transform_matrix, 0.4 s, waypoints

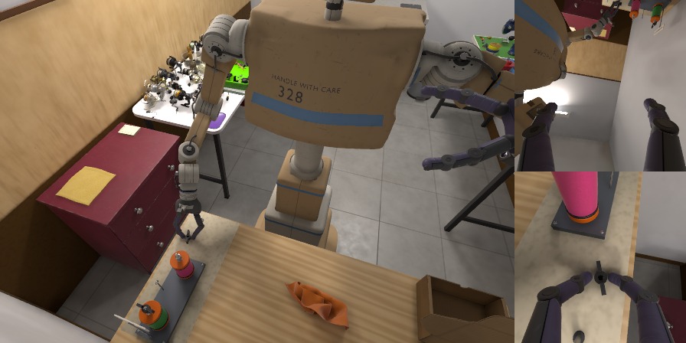R 356 -341 15, 55 10 -83, 17 -98 0, 22, tips 0 -20 146, 0 19 146. L 303 208 622, 1 -98 -21, 98 6 -21, 126, tips 0 75 146, 0 -74 147. Base. Camera 699 65 886, -62 -23 -75, -33 94 -2
right matrix: 0.817 0.174 0.549 0.356 0.145 -0.985 0.096 -0.341 0.558 0.001 -0.830 0.015; gripper: 0.022; thumb: 0.000 -0.020 0.146; index: 0.000 0.019 0.146
left matrix: -0.221 0.975 0.013 0.303 0.203 0.059 -0.977 0.208 -0.954 -0.213 -0.211 0.622; gripper: 0.126; thumb: 0.000 0.075 0.146; index: 0.000 -0.074 0.147
base: 0.000 0.000 0.000

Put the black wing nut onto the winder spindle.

right matrix: 0.817 0.174 0.549 0.356 0.145 -0.985 0.096 -0.341 0.558 0.001 -0.830 0.016; gripper: 0.001; thumb: 0.000 -0.010 0.143; index: 0.000 0.005 0.142
left matrix: -0.220 0.975 0.013 0.303 0.204 0.059 -0.977 0.208 -0.954 -0.212 -0.212 0.622
